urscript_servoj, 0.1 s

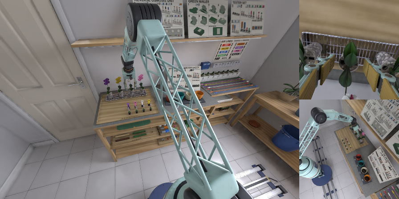R joints -10 50 79 -4 37 13, 1018 167 125, 25 0 -97, 0 100 0, 78. Torso joints 155. Camera 63 190 744, 74 -18 -65, -24 -97 0
servoj([-0.1814, 0.8723, 1.3824, -0.0674, 0.6428, 0.2307])
rq_move(142)
set_torso([0.155])

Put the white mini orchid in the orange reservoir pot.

servoj([-0.1805, 0.8857, 1.3887, -0.0717, 0.6071, 0.2341])
